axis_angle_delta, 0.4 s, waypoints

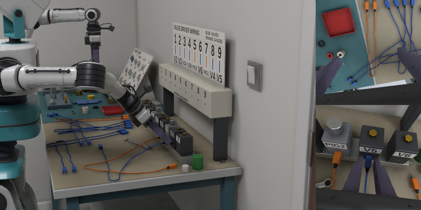R 601 -145 63, 65 4 -75, 6 -100 0, 23. L 392 437 247, 0 0 -100, 0 -100 0, 128. Base. Camera 220 -1800 626, 20 95 -24, 98 -21 -2

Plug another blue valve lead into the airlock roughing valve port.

right position: -3.7 -2.9 6.8; rotation: -0.09 0.66 0.75 5.0
left position: 0.0 0.0 0.0
base: 0.0 0.0 0.0
